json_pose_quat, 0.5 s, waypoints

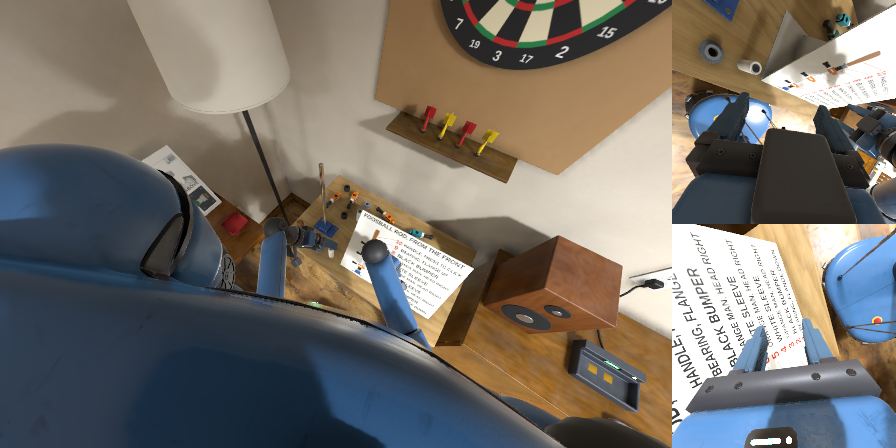R 370 -67 180, 7 -41 -91, -91 34 -23, 49. L 379 208 198, 33 -53 -78, 10 -80 59, 94. Base. Camera 90 27 980, 44 20 -87, 41 -91 0
{"right": {"position": [0.370, -0.067, 0.180], "rotation": [0.086, 0.540, -0.814, 0.195], "gripper": 0.049}, "left": {"position": [0.379, 0.208, 0.198], "rotation": [0.297, 0.938, 0.098, 0.146], "gripper": 0.094}, "base": [0.000, 0.000, 0.000]}

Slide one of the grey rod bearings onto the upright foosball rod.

{"right": {"position": [0.312, -0.048, 0.134], "rotation": [0.174, 0.608, -0.739, 0.232]}}
